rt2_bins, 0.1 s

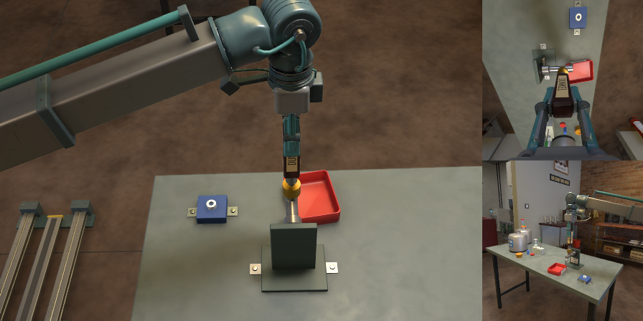R 679 585 261, 0 0 -100, -47 88 0, 27. Base. Camera 973 -19 919, -38 58 -72, 87 49 -7

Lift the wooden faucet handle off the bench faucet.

0 128 128 128 128 128 169 255 128 128 128
